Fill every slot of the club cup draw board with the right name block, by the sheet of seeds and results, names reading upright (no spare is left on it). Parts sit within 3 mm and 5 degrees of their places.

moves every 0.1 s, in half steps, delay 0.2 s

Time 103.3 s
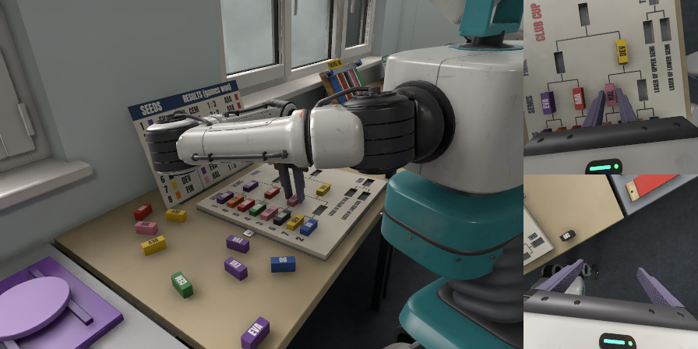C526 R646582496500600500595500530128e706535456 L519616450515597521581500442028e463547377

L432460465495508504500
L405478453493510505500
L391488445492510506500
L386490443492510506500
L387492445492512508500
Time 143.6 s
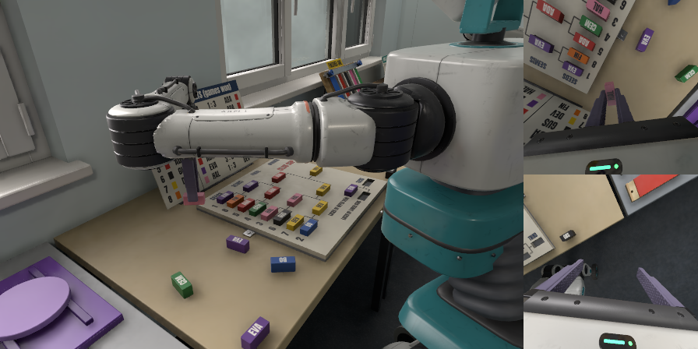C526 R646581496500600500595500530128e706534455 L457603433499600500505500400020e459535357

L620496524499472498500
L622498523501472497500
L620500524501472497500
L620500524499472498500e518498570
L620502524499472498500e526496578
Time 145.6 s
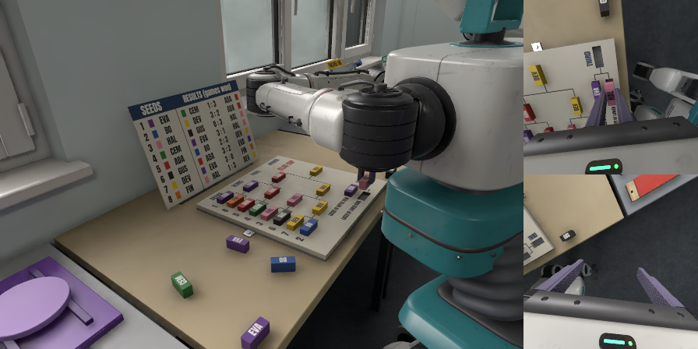C526 R646582496500600500595500530128e706534455 L569608455500600499581500441020e502537423

L500516500
L497530499502498499500
L497532499
L498524501
L500520500
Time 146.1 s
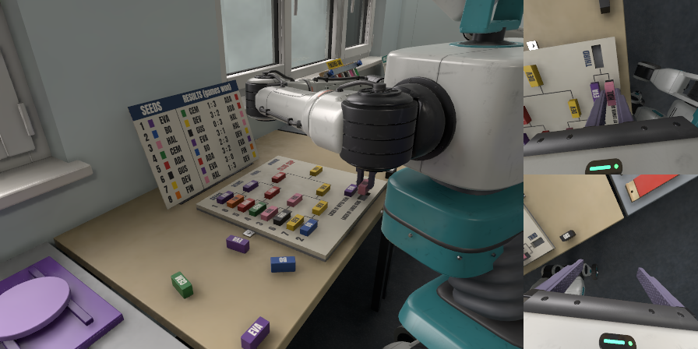C526 R646582496500600500595500530128e706534455 L569612455500600500581500441020e501539422

L500516500
L500516500
L500516500
L500510500
hold
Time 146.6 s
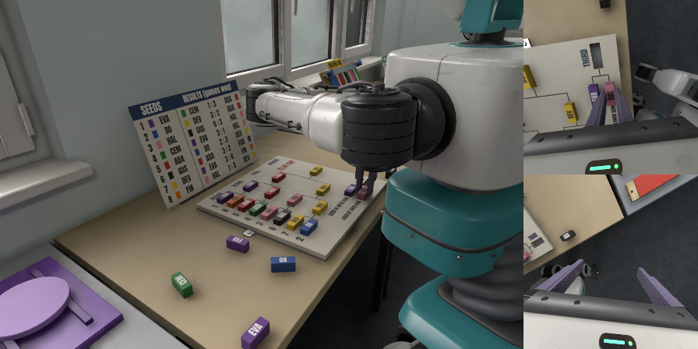C526 R646582496500600500595500530128e706534455 L569617455500600501581500441020e501542422

hold
L500502500500500500510
L500502500500500500508
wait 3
L500500500
L500486500
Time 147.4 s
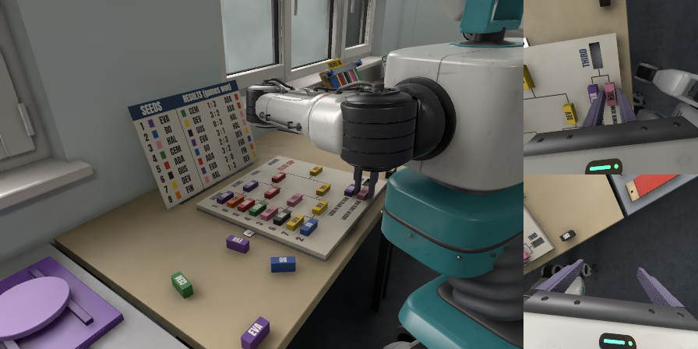C526 R646582496500600500595500530128e706534455 L569618455500600500581500442028e501543422

L500462500
L489446494500494500515e488464496
L466442481498480501500
L439454467498466501500
L417472452500454500500
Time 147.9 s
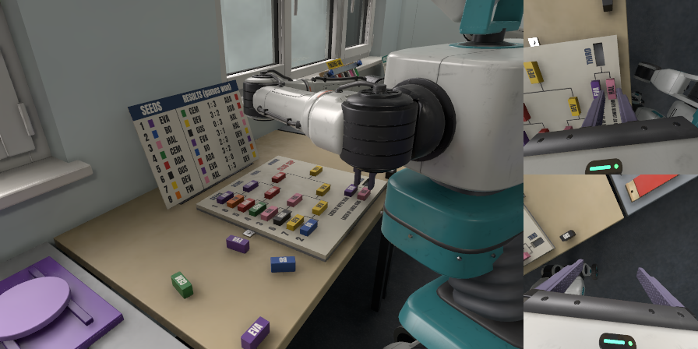C526 R646582496500600500595500530128e706534455 L567610454500600501583500445028e500539422

L406486446500448500500
L402492445497446499500
L402494445497444499500
L403494443498444501500e430494408
L403496443498446501500e437488398
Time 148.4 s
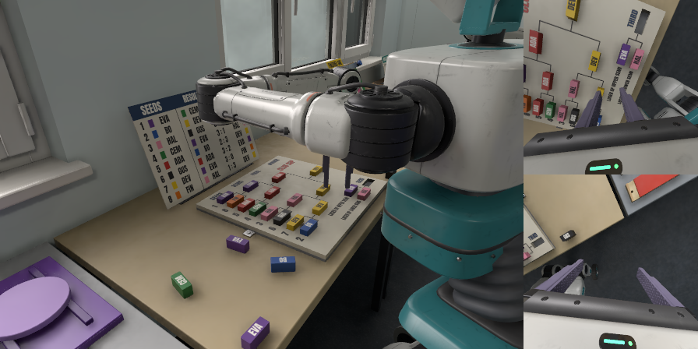C526 R646582496500600500595500530128e706534455 L543603441501600501599499488043e479535406

L402500445498446501500
L402502445498444501500
L402502445498444501500
L404506444498446501500
L404508444499446503500
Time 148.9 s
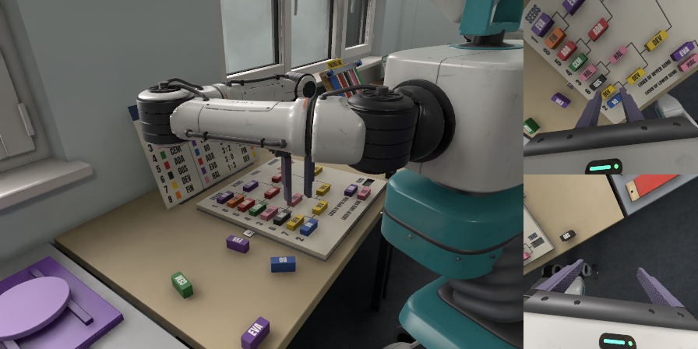C526 R646582496500600500595500530128e706534455 L516603425501600501592499540043e462534376

L402508445499446503500
L402510445498446501500
L413510451498452501500
L435508462498462501500
L459510478498476501500
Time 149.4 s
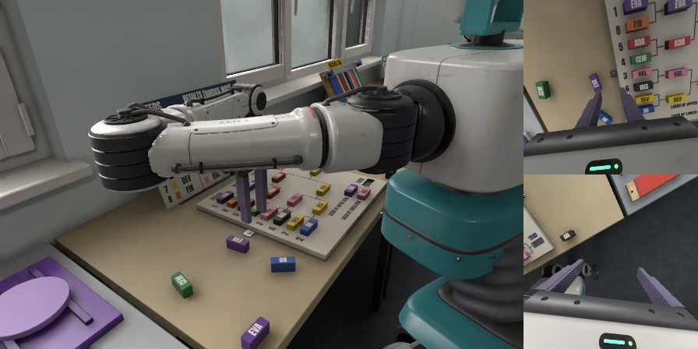C526 R646582496500600500595500530128e706534455 L490605410501600500560499580043e460536343

L480516493
L492516501
L499508503501500502500
hold
hold
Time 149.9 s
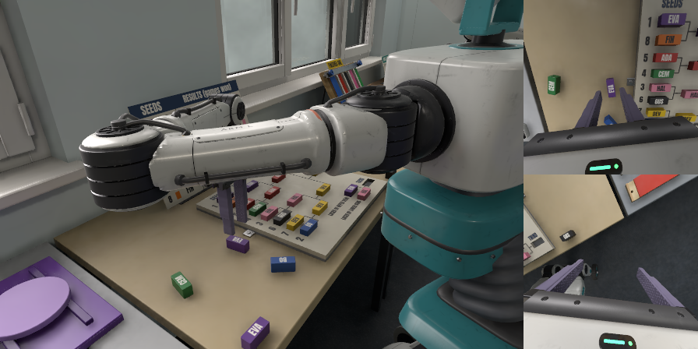C526 R646582496500600500595500530128e706534455 L481608406500600500547500588043e462537334

hold
L500522500500502500500
L501544502e496498506
L501548502e499500507
L500538500500500500482
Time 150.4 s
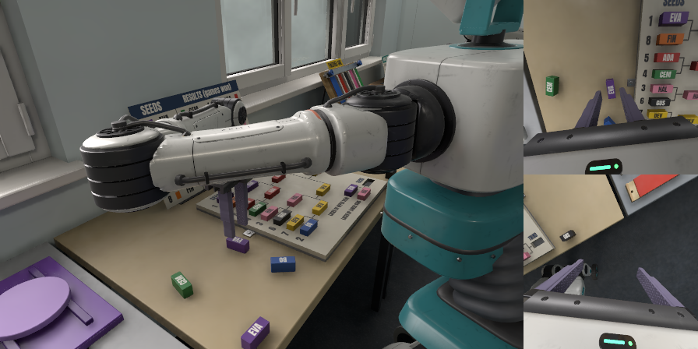C526 R646582496500600500595500530128e706534455 L482612406500600500548500588043e461538334

L501526497
L500516500
hold
L500502500
L500500500500500500475
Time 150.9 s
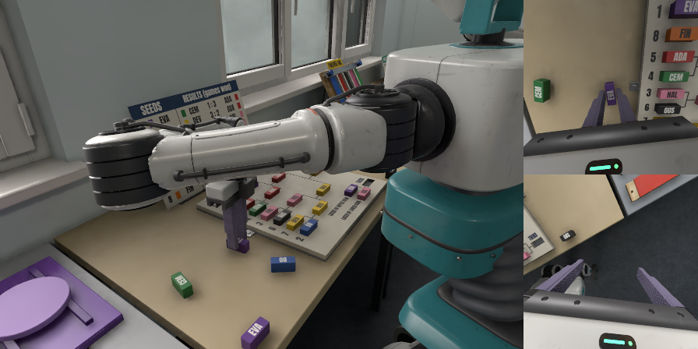C526 R646582496500600500595500530128e706534455 L482620406500600500548500588025e461538335

hold
hold
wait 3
L500466500
L503436503500502500500
L522428517500512500500
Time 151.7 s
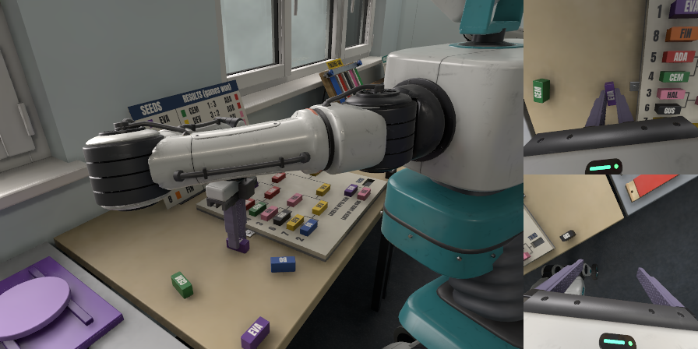C526 R646582496500600500595500530128e706534455 L482619406500600499548500588020e461538335

L546440533500524500500
L571462551500536500500
L589482565500544500500
L595490569500548500500e499494624
L595492569499550498500e514490628
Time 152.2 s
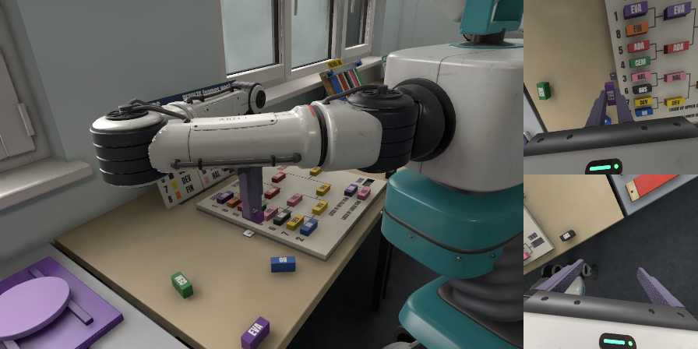C526 R646581496500600500595500530128e706534455 L494604415500600500565500576020e459536345

L595494569501550497500e526492626
L598494570502548499500
L596496571502548499500
L595498569501548497500
L597500568501548497500
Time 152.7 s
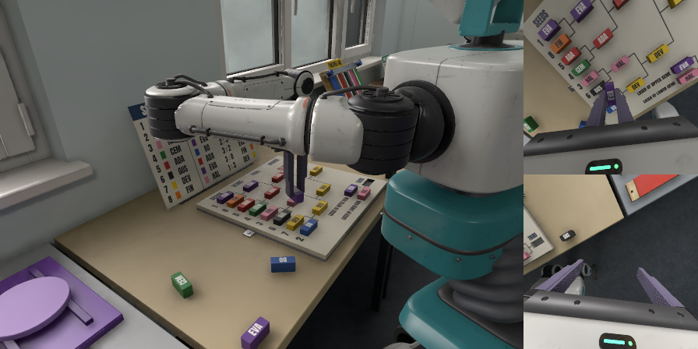C526 R646582496500600500595500530128e706535456 L520602434499600499593501538020e464534380

L597502568502550499500e569498595
L595504569502550499500e577496587
L594506572502548499500
L596508571502548499500
L596508571502548499500
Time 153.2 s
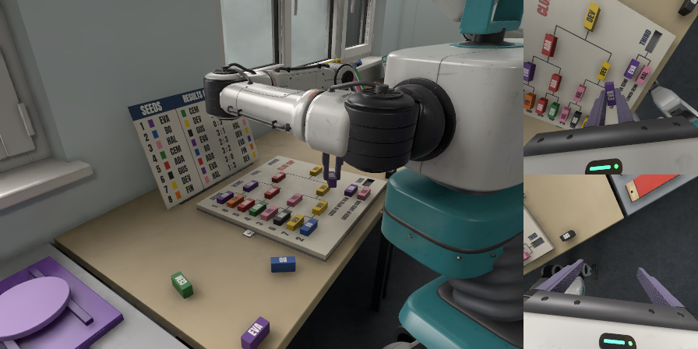C526 R646581496500600500595500530128e706534455 L547602453500600499600500491020e482534409

L594508572504548498500
L591510569504548498500
L575508556502540499500e587500533
L553508541502528499500
L527512524504514498500
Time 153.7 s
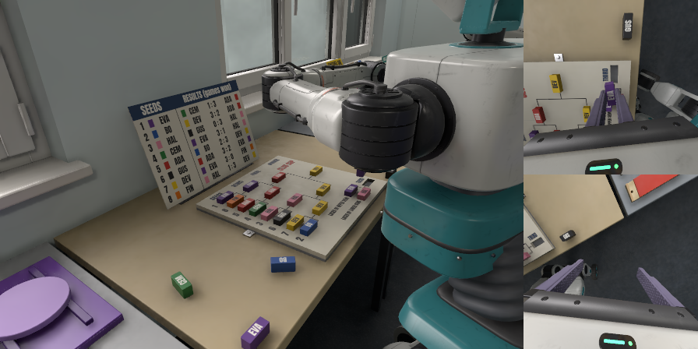C526 R646582496500600500595500530128e706534455 L572605471500600499586500448020e510536426

L506516510
L499512503
hold
hold
hold
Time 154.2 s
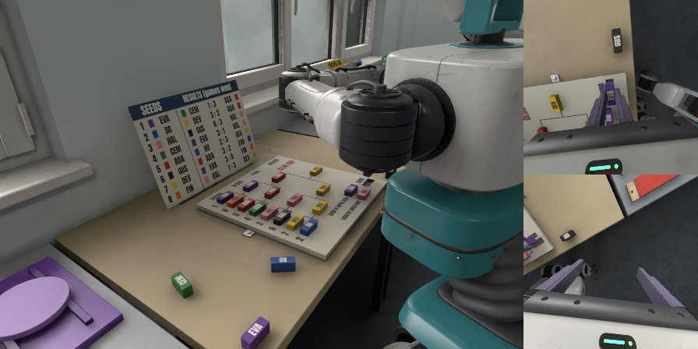C526 R646582496500600500595500530128e706534455 L578608476500600500581500441020e519537429

L499516498
L499530498
L499532498
L500524500500498500500
L500520500
L500516500
